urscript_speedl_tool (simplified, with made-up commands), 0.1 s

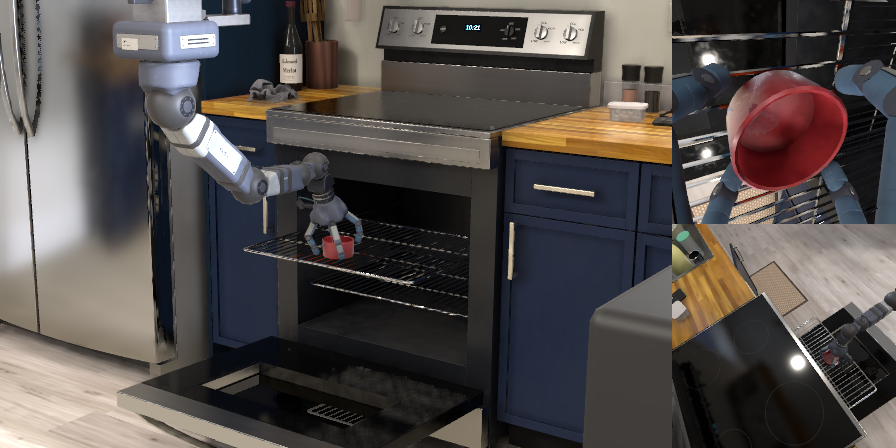R 3 754 2929, 23 92 31, 96 -27 11, 102, tips 0 -60 147, 58 0 147, 0 58 147, -58 0 147. Base. Camera 1342, 0 23 97, 100 0 0

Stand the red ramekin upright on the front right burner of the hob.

speedl(in_tool([0.000, 0.000, 0.000, 0.00, 0.00, 0.00]), a=5)
rq_move(92)
set_thumb([0.000, -0.036, 0.000])
set_index([0.099, 0.000, 0.000])
set_middle([0.000, 0.100, 0.010])
set_ring([-0.101, 0.000, 0.010])
set_base([0.000, 0.000, 0.00])
